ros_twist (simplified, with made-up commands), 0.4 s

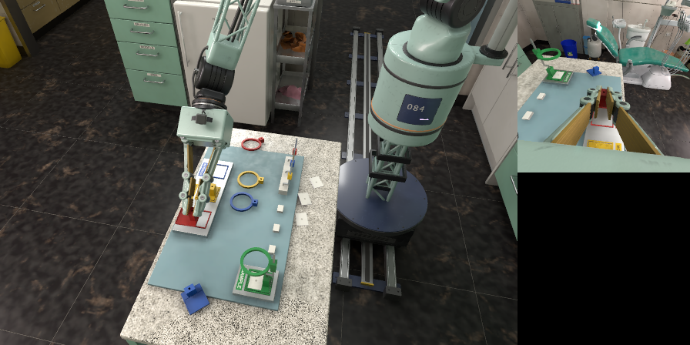R 786 -613 99, 82 4 -57, 2 -100 -4, 13. Base. Camera 1276 -342 788, -67 -15 -73, -21 98 0

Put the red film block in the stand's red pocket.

twist: {linear: {x: -0.058, y: 0.020, z: -0.045}, angular: {x: 0.04, y: 0.05, z: -0.05}}
gripper: {position: 0.000}
cmd_vel: {linear: {x: 0.000, y: 0.000}, angular: {z: 0.000}}
